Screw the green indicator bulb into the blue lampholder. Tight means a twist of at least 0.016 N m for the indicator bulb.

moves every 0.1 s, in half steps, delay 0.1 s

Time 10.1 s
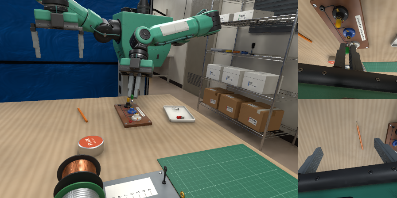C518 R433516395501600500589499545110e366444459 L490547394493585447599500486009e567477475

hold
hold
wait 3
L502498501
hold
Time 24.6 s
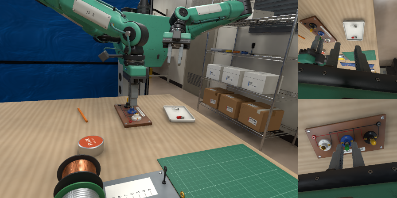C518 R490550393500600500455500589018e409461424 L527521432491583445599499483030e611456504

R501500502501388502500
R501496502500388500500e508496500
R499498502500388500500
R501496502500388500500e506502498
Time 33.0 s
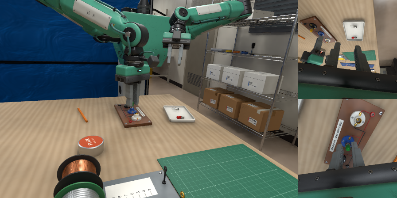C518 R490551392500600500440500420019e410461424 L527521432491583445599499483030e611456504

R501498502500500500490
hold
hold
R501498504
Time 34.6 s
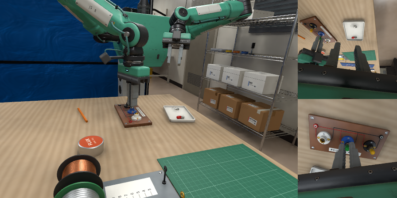C518 R490551392500600500441500581009e415452426 L527521432491583445599499483030e611456504

R501498504500614500500e513496500
R501498504500614500500e510498499
R501498504500614500500e505506496
R501498502500614500500
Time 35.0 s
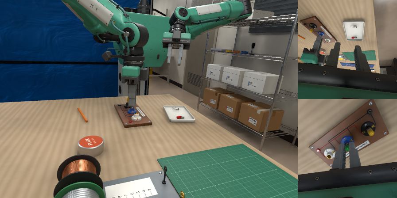C518 R490551392500600500519500598009e417449427 L527521432491583445599499483030e611456504

R501498502500614500500e505506496
R501498502500614500500e503504497
R501498502499614498500e496512495
R501498502498614501500e503504497
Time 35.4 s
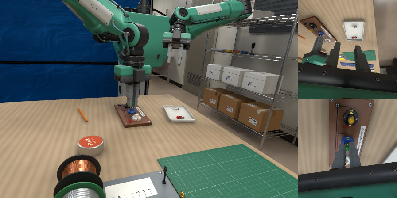C518 R490551392500600500585500553009e417449427 L527521432491583445599499483030e611456504

R501498502498614501500e503506497
R501498502500616500500e506504498
R501498502499616498500e506500500
R501498502498614501500e503504497
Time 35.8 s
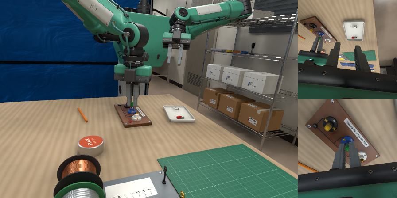C518 R490551392500600501596500473009e417449427 L527521432491583445599499483030e611456504

R501498502498612501500e503504497
R501498502498614501500e501508496
R501498502498614501500
R501496502498614501500
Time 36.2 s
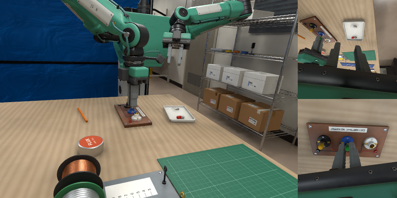C518 R490551392500600500546500411009e417449427 L527521432491583445599499483030e611456504

R501496502498608499500e518486505
R501496502498570499500
hold
hold
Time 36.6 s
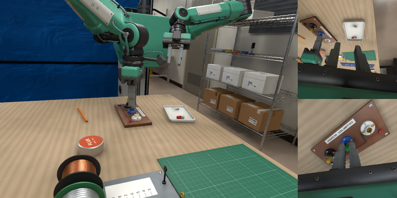C518 R490551392500600500486500401009e419447428 L527521432491583445599499483030e611456504

hold
R501496502500500500500
R501496502500500500509
hold
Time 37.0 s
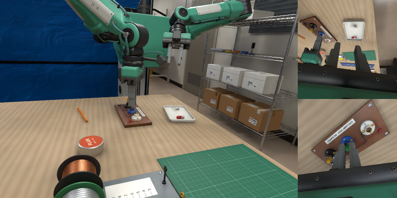C518 R490551392500600500486500401013e420446428 L527521432491583445599499483030e611456504

R501498504500492500500
R501500504500454500500
R499500502500412500500
R499498502501390502500
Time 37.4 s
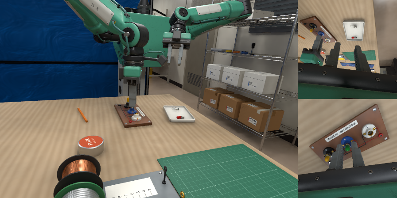C518 R490551392500600500508500400018e419447427 L527521432491583445599499483030e611456504

R499498502500386500500
R501498504500386500500
R501498502500386500500
R501498502501384502500e489530491
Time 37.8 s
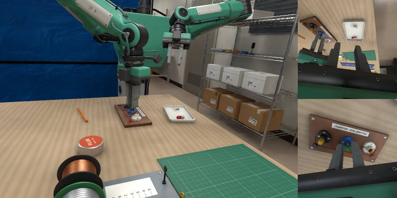C518 R490551392500600500578500438018e415452426 L527521432491583445599499483030e611456504

R501498502501384502500
R501498502502386499500
R501498504502386499500
R499498504500386500500
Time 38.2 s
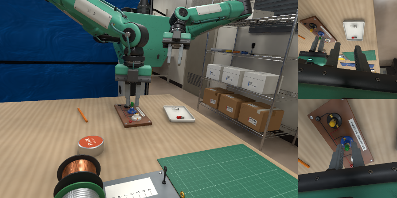C518 R490551392500600500599500516018e412457425 L527521432491583445599499483030e611456504

R501498504500386500500
R501498502500386500500
R501498502500384500500
R501498502500384500500e505506496
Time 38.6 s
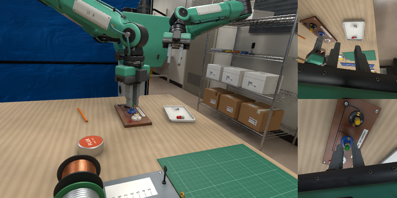C518 R490551392500600500555500583018e410460424 L527521432491583445599499483030e611456504

R501498502500386500500
R501498502500386500500e508500498
R499498504501386502500
R501496504500384500500e508496500
